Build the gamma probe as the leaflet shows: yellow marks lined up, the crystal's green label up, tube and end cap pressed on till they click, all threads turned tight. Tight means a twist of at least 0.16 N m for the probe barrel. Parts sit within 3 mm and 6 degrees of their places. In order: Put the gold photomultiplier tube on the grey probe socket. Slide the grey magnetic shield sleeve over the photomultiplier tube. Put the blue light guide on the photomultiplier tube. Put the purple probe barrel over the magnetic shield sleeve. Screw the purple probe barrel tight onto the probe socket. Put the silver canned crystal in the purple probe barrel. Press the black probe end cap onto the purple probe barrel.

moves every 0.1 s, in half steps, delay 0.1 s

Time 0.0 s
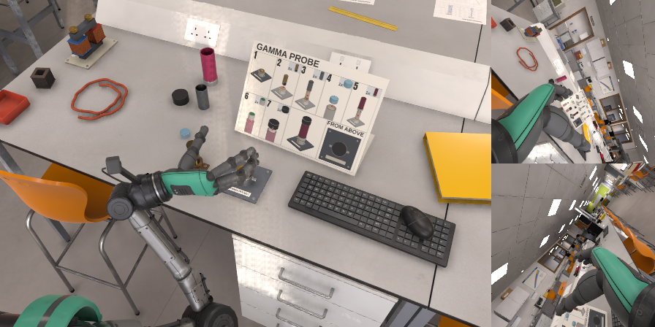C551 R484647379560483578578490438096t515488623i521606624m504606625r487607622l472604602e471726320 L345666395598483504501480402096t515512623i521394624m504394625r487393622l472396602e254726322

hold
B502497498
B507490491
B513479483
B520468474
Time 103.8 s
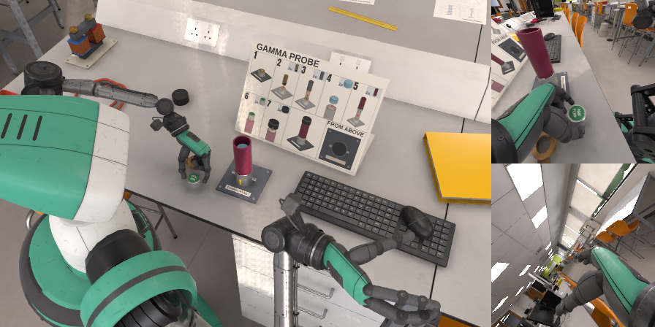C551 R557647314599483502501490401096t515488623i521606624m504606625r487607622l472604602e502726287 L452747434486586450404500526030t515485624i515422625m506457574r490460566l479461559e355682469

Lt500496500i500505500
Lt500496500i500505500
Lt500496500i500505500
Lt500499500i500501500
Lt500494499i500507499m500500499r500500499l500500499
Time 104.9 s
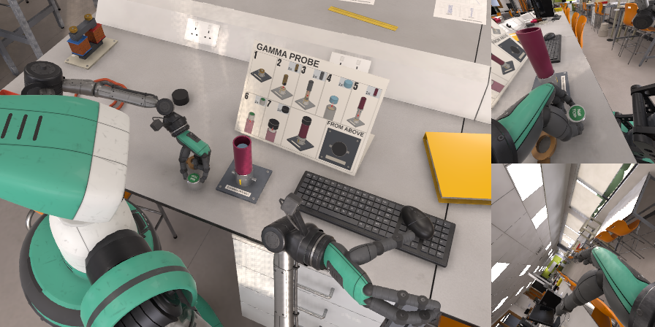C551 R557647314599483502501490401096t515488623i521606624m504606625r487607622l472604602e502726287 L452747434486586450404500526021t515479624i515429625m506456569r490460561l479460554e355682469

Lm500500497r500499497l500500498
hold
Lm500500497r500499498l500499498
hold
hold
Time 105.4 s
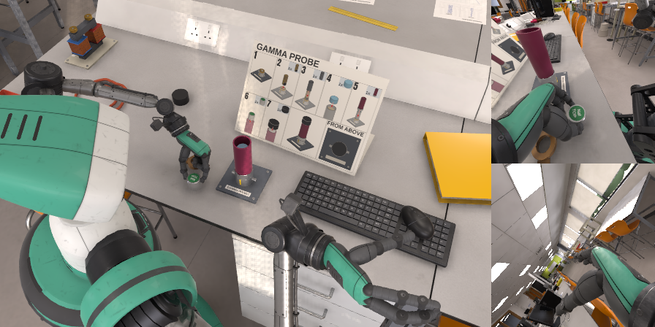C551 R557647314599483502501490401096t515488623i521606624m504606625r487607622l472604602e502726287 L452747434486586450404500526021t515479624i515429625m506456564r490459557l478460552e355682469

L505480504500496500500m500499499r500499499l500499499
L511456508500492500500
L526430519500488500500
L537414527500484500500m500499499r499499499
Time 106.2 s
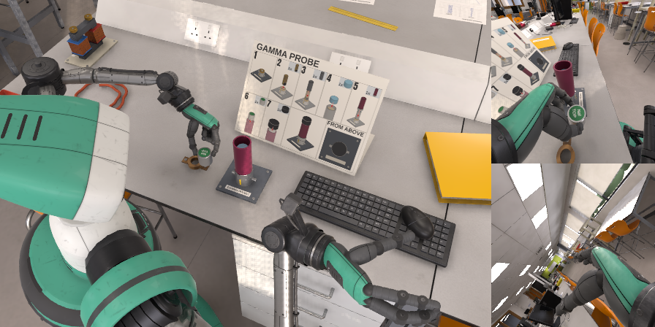C551 R557647314599483502501490401096t515488623i521606624m504606625r487607622l472604602e502726287 L463725442495586449400500510022t515479624i515429625m506455562r489458556l478459551e356680469

L548408535500478500500
L546412531500480500500
L543420529501482498500
L537432524500484500500
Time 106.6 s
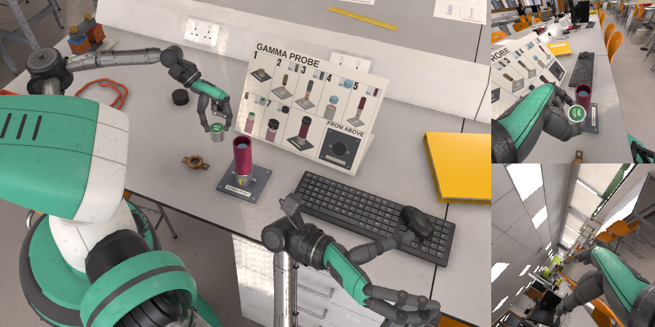C551 R557647314599483502501490401096t515488623i521606624m504606625r487607622l472604602e501726287 L474705449503586449400500494022t515479624i515429625m506455562r489458556l478459551e364673472

L526450519500488500500
L518464513498490499500
L510480507
hold
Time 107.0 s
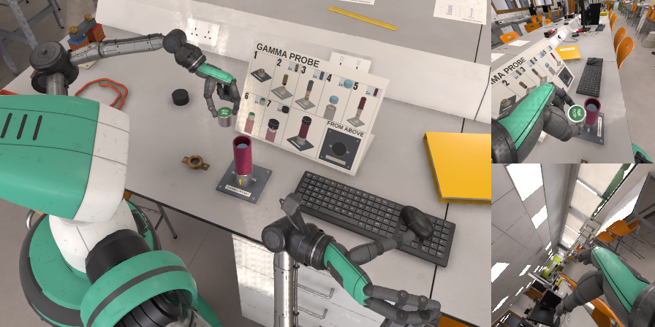C551 R557647314599483502501490401096t515488623i521606624m504606625r487607622l472604602e501726287 L478698452507586449401500486022t515479624i515429625m506455562r489458556l478459551e367670473

hold
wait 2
L510502483
L522504467
L531506454
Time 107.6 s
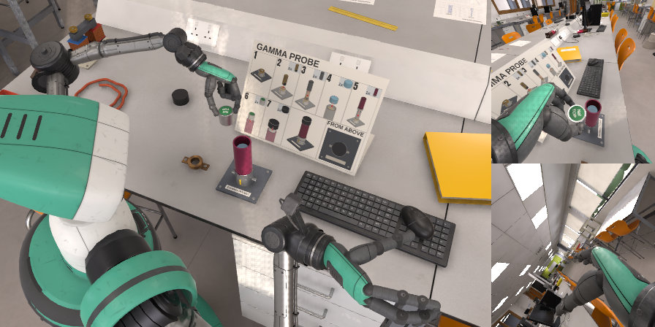C551 R556647314599483502501490401096t515488623i521606624m504606625r487607622l472604602e501726287 L479698450507585449401500487022t515479624i515429625m506455562r489458556l478459551e369669473

L534506453e532480504
L533508455
L528508461
L521510471
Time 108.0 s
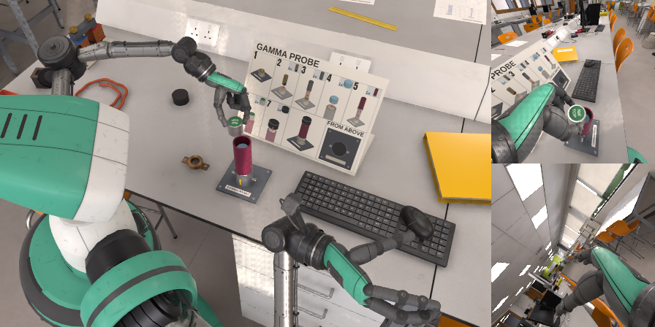C551 R557647314599483502501490401096t515488623i521606624m504606625r487607622l472604602e501726287 L486700442507586449401500487022t515479624i515429625m506455562r489458556l478459551e375666474

L514510481
L505510489
L501508496501498498500
L498506499501490498500
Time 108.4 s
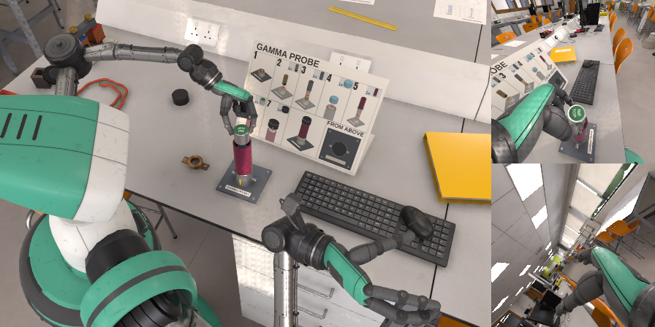C551 R557647314599483502501490401096t515488623i521606624m504606625r487607622l472604602e501726287 L488702438507586449401500487022t515479624i515429625m506455562r489458556l478459551e377666474

L497506500500478500500
L497506500500472500500
L496506499500470500500
L497506498500472500500
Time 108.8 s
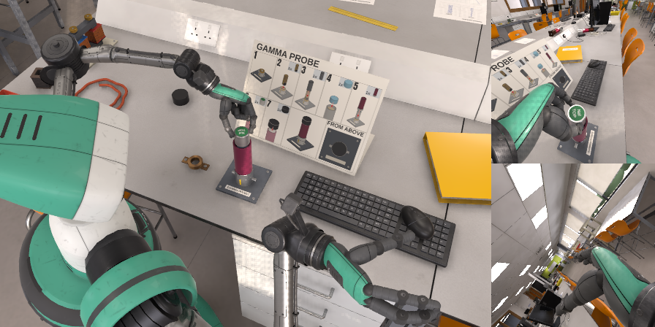C551 R557647314599483502501490401096t515488623i521606624m504606625r487607622l472604602e501726287 L488704438514586451404500472022t515479624i515429625m506455562r489458556l478459551e374666474

L497506498500474500500
L498504499500482500500e495490496
hold
hold
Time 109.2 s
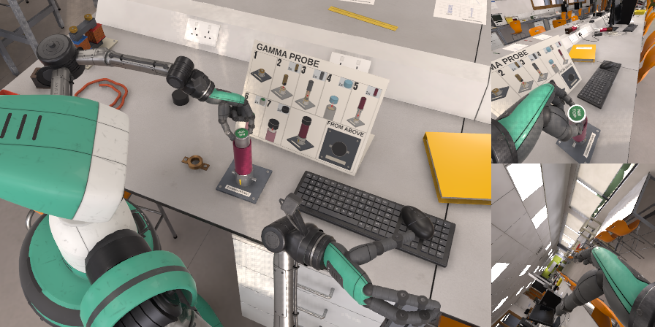C551 R557647314599483502501490401096t515488623i521606624m504606625r487607622l472604602e501726287 L488705438522586453409500458022t515479624i515429625m506455562r489458556l478459551e372665473

hold
L500510500
L500520500
L499522502
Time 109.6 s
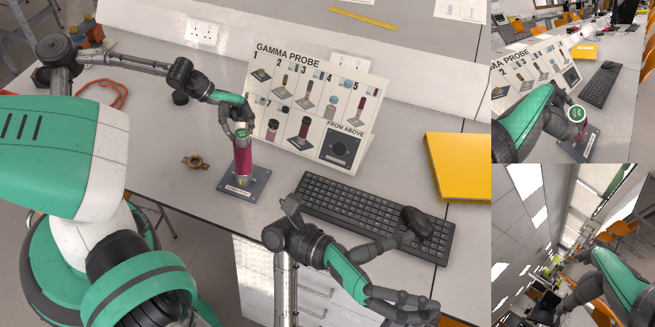C551 R556647314599483502501490401096t515488623i521606624m504606625r487607622l472604602e501726287 L488706438522586454409500458022t515479624i515429625m506455562r489458556l478459551e373665473

L499516502
hold
hold
hold
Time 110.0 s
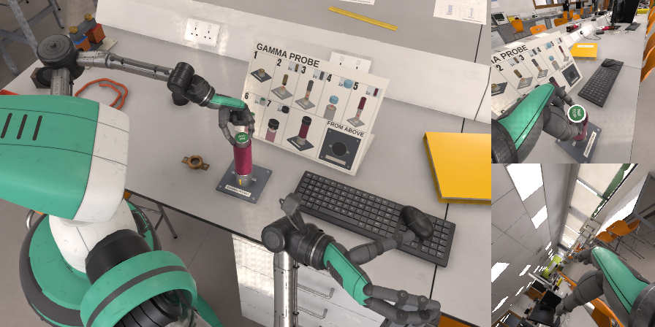C551 R557647314599483502501490401096t515488623i521606624m504606625r487607622l472604602e501726287 L488709438522586453409500458022t515479624i515429625m506455562r489458556l478459551e372666473

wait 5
L500498500498500499500t501492499i501508499
Lt500499500i500501500
L500498500496500499500t500501500i500499500
Lt500501500i500499500
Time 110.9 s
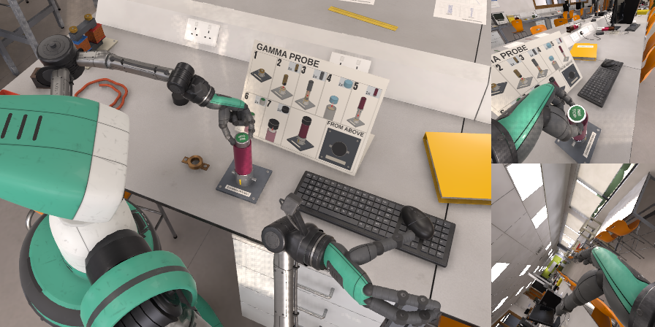C551 R557647314599483502501490401096t515488623i521606624m504606625r487607622l472604602e501726287 L488709438522585453409500458024t515480624i515428625m506455562r489458556l478459551e372666473

Lt500502500i500498500
Lt500503500i500498500
Lt500508500i500492500m500501504r500500503l500501503
Li500491500m500502507r500501504
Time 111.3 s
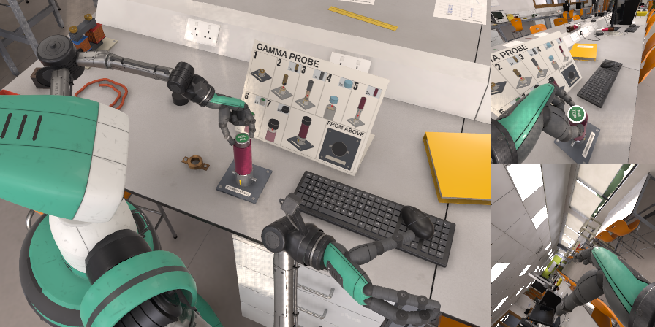C551 R557647314599483502501490401096t515488623i521606624m504606625r487607622l472604602e501726287 L488709438522585452409500458030t514485624i515424626m506455563r490458557l478459551e372666473

Lt501505500m500502507r500502507l501502506
Lm500500506
L494496508t500503500i500497500m500500505r500500503l500500503
L483490523500498500500t500508500i500492500r500500502l500500502
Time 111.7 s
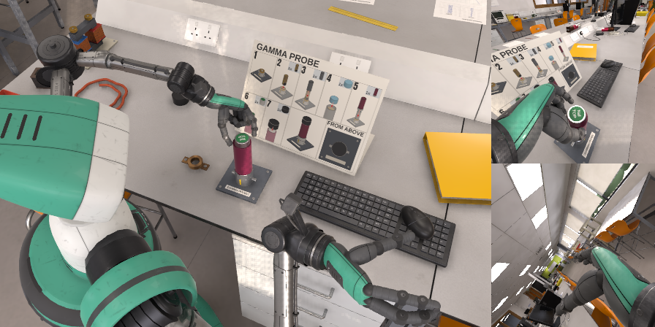C551 R557647314599483502501490401096t515488623i521606624m504606625r487607622l472604602e501726287 L488709438522585452409500458038t515490624i515417626m506457571r490460563l478461557e372666473

L467492548498494499500t500512500i500488500r500500502
L450504575498492499500
L440518592500490500500r500500501l501500501
L436526597500490500500
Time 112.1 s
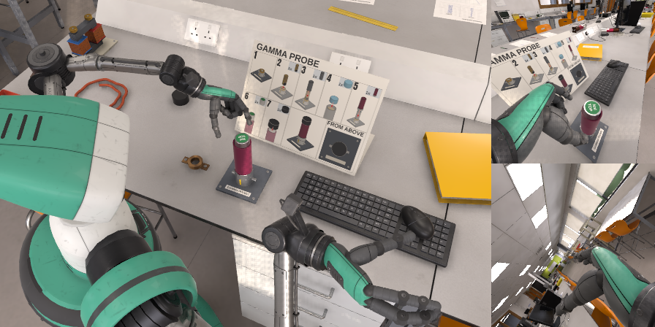C551 R557647314599483502501490401096t515488623i521606624m504606625r487607622l472604602e501726287 L481709449525584452411500454055t515501625i515405626m506457574r490459565l478461559e364671472

L436528597500492500500
L438530596500492500500
L439530597500490500500
L438532596500490500500
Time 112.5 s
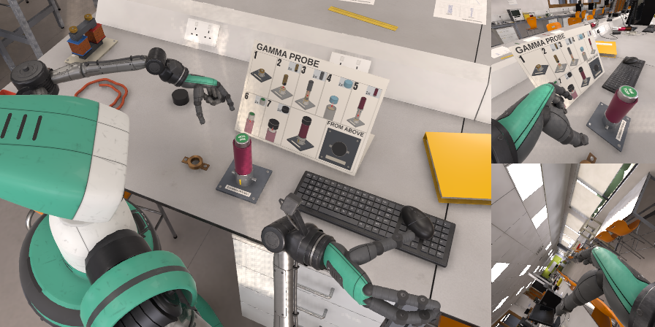C551 R557647314599483502501490401096t515488623i521606624m504606625r487607622l472604602e501726287 L467715471529584454415501448056t515502624i515405626m506457574r490459566l479461559e349682465

L438532596500490500500e470528476
L438530596500492500500e473524480
L438530596500492500500e483520485
L438532596499490502500e490516490
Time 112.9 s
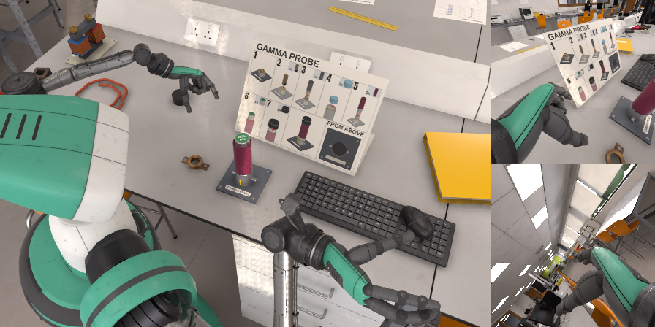C551 R556647314598483502501490401096t515488623i521606624m504606625r487607622l472604602e501726287 L457720487532583455417501444056t515502624i515405626m506457574r490459566l479461559e344686462

L439530597500490500500e492508494
L439530594500490500500e500502500
L439534594500490500500e503500502
L440528595500490500500
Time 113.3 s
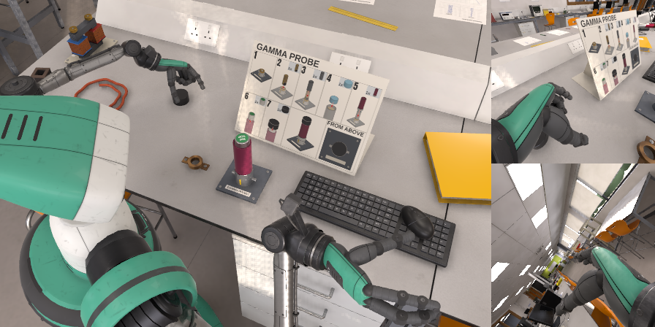C551 R557647314599483502501490401096t515488623i521606624m504606625r487607622l472604602e502726287 L443727509535583457422500438056t515502624i515405626m506457574r490459566l479461559e342688461

L438532596500490500500
L439534594500490500500
L445538586502490501500
L456538574502492501500
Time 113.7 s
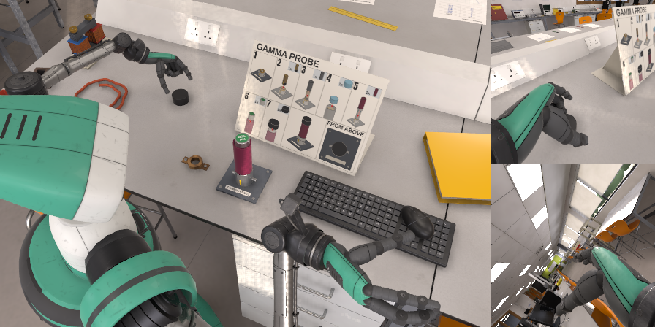C551 R556647314599483502501490401096t515488623i521606624m504606625r487607622l472604602e501726287 L432733526538583458426500433056t515502624i515405626m506457574r490459566l479461559e345686463

L469538552502494501500
L487536528500494500500
L499526509
L500514500
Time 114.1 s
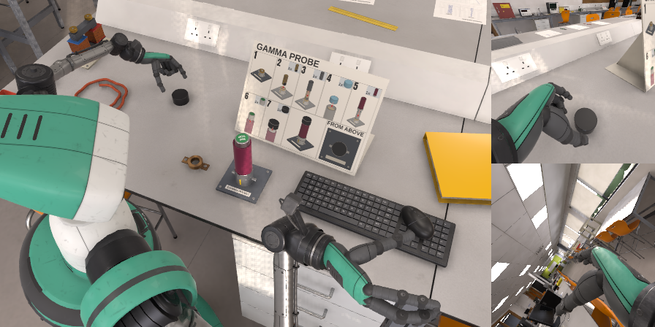C551 R557647314599483502501490401096t515488623i521606624m504606625r487607622l472604602e501726287 L427741535539583460428500430056t515502624i515405626m506457574r490459566l479461559e351683467

hold
L500500500
hold
hold
